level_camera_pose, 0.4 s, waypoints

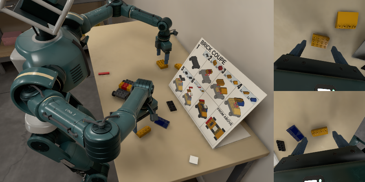R 22 742 582, 1 100 0, -78 1 -62, 86. L 143 744 1074, 1 100 1, 38 0 -93, 86. Base. Camera 1661, -1 69 73, 100 1 0
R506685396501600500422501438086 L536686519501600501538500407086 B500500500

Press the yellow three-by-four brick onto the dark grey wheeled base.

R506686396501600500422501437086 L536688519501600501538500408086
